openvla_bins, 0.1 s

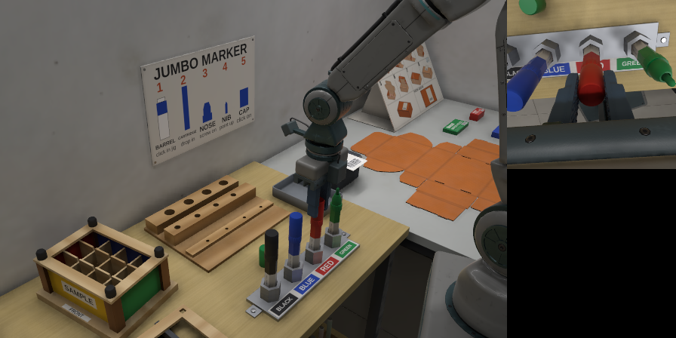R 129 76 923, -1 87 50, 67 -37 65, 24. Camera 652, 0 -87 -49

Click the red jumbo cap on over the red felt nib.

128 128 128 128 128 128 93
